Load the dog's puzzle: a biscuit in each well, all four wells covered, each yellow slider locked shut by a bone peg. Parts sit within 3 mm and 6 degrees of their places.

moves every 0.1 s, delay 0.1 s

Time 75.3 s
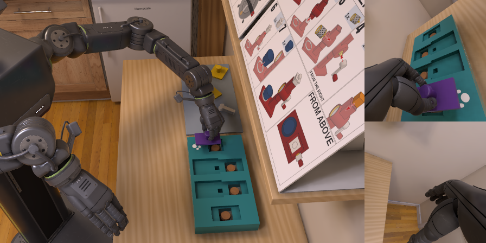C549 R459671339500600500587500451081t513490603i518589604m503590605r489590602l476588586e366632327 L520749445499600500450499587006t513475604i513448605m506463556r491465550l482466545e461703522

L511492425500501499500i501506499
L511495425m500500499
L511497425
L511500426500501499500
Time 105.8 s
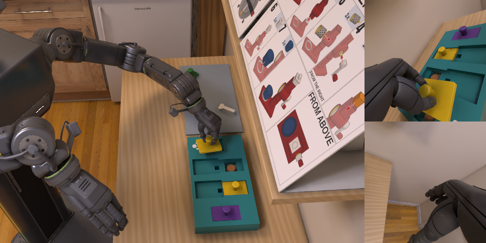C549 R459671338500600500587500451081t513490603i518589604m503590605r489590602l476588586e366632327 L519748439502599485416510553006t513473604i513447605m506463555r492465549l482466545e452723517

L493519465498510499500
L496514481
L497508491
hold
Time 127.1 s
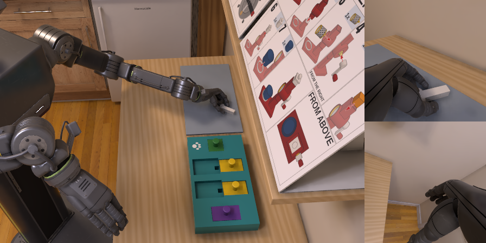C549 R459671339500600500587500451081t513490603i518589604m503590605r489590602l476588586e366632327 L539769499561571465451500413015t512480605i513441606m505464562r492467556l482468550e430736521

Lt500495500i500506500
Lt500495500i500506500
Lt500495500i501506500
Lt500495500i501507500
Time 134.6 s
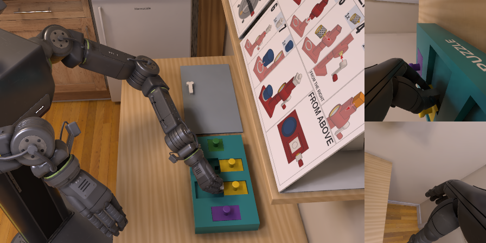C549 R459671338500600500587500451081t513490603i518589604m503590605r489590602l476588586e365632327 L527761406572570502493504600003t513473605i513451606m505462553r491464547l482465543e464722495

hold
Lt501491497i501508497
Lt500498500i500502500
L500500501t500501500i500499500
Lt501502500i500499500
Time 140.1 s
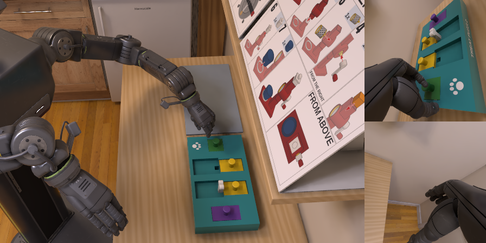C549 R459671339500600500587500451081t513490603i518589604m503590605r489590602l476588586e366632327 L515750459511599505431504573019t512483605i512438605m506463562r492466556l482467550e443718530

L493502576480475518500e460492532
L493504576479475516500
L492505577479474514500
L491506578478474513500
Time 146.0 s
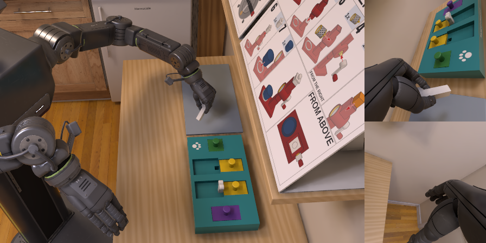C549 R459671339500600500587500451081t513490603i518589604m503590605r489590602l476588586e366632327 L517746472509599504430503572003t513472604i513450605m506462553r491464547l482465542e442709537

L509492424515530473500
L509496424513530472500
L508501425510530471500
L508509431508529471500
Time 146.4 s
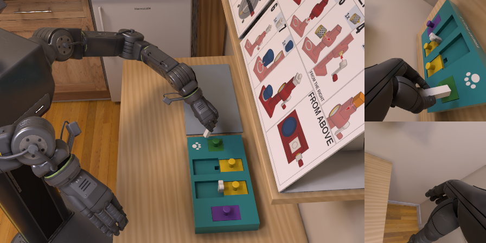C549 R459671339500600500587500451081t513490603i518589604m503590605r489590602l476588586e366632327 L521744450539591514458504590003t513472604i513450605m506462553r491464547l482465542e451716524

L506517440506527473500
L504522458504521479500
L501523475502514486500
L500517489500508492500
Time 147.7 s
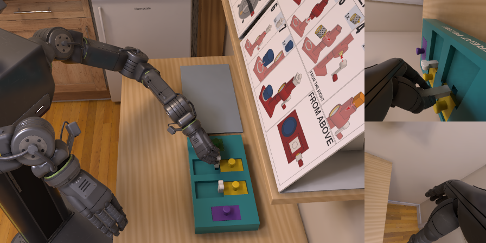C549 R459671338500600500587500451081t513490603i518589604m503590605r489590602l476588586e366632327 L525753427571570501494505600003t513472604i513450605m506462553r491464547l482465542e453725512

L500506500
L500507500
L499507500
L499507500
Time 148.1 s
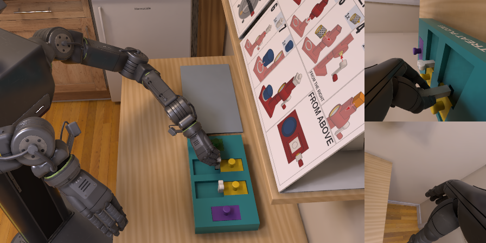C549 R459671338500600500587500451081t513490603i518589604m503590605r489590602l476588586e366632327 L526755427571570501495503600003t513472604i513450605m506462553r491464547l482465542e453725511

L499507500
L499507501
L499507501
L499507500
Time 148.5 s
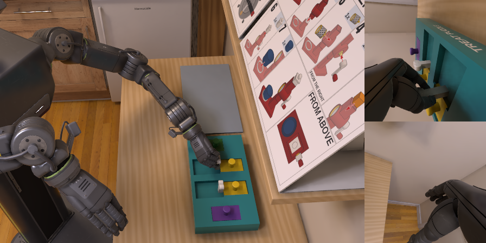C549 R459671338500600500587500451081t513490603i518589604m503590605r489590602l476588586e365632327 L526757427571570501495503600003t513472604i513450605m506462553r491464547l482465542e453726511

L498507500
L498507500
L499507500
hold
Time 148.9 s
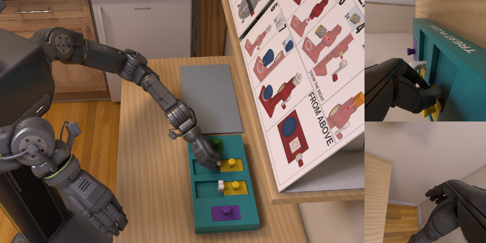C549 R459671338500600500587500451081t513490603i518589604m503590605r489590602l476588586e366632327 L526760427571570501495503600003t513472604i513450605m506462553r491464547l482465542e452727511

hold
hold
Lt501489496
Lt501495499i501505499
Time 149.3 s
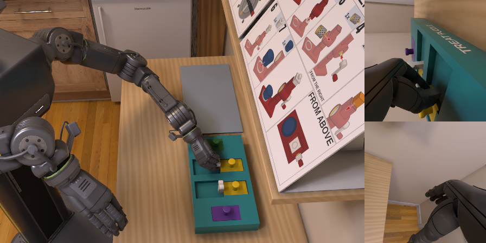C549 R459671338500600500587500451081t513490603i518589604m503590605r489590602l476588586e366632327 L526761427571570501495503600003t513472604i513450605m506462553r491464547l482465542e452727510

Lt500501500i500499500
hold
Lt500502500i499498500
Lt500502500
Lt501503500i500497500
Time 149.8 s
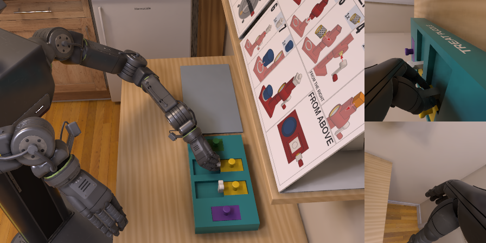C549 R459671338500600500587500451081t513490603i518589604m503590605r489590602l476588586e366632327 L526761427571570501495503600007t513474604i513448606m506462553r491464547l482465542e452727510

Lt500505500i500494500m500500503r500502502l500501501
L498499501t500505500m500501506r500502505l500502504
Lm500500505r500501504
Lm499500505r500500503l501501505
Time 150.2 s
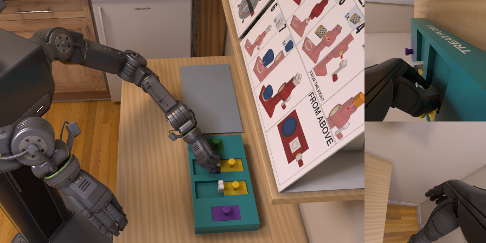C549 R459671338500600500587500451081t513490603i518589604m503590605r489590602l476588586e366632327 L526761427571570501495503600014t513479604i513442606m506463558r491466551l481467545e452727511

Lm500500502r500500502
Lm500500502l501500503
L494496500m500500502r500500502
L485491499
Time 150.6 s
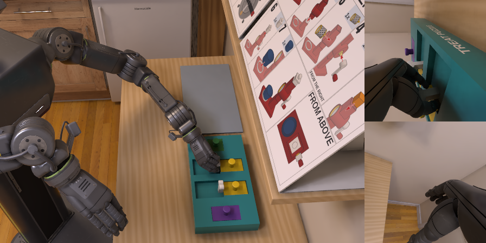C549 R459671338500600500587500451081t513490603i518589604m503590605r489590602l476588586e366632327 L526761427571570501495503600015t513480604i513441606m506463560r491466553l482467549e452727511

L480480499r500500502l500500501
L479468500
L479458501m500501501
L477452502r500500501
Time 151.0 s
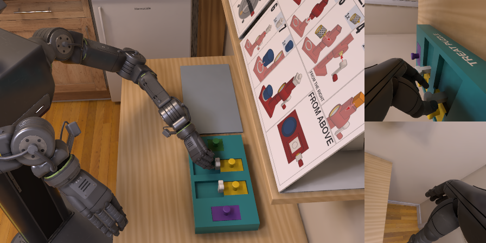C549 R459671338500600500587500451081t513490603i518589604m503590605r489590602l476588586e365632327 L520755427571570501495503600015t513480604i513441606m505463561r491466555l482467550e451727513

L472451502e503490510
L467454503
L467460503
L471468503
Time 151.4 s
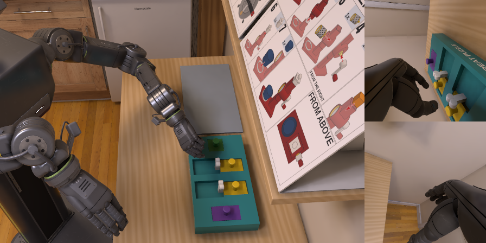C549 R459671338500600500587500451081t513490603i518589604m503590605r489590602l476588586e366632327 L510738428572570501495503600014t513480604i513442606m505464562r491466555l482467550e451723517

L479479502
hold
L494495501
hold
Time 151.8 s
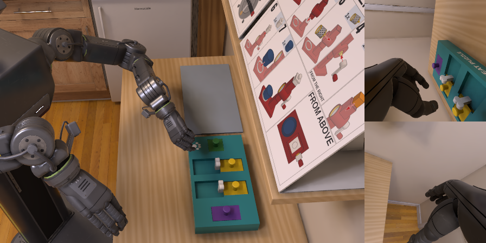C549 R459671338500600500587500451081t513490603i518589604m503590605r489590602l476588586e366632327 L505733428571570501495503600014t513480604i513442606m505464562r491466555l482467550e452721519

hold
hold
hold
hold
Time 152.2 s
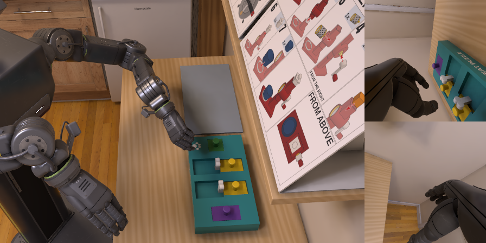C549 R459671338500600500587500451081t513490603i518589604m503590605r489590602l476588586e366632327 L505733428571570501495503600014t513480604i513442606m505464562r491466555l482467550e452721519

hold
hold
hold
hold
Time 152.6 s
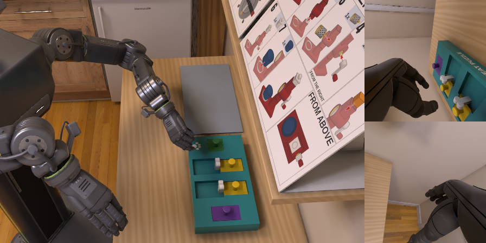C549 R459671338500600500587500451081t513490603i518589604m503590605r489590602l476588586e366632327 L505733428571570501495503600014t513480604i513442606m505464562r491466555l482467550e452721519

done
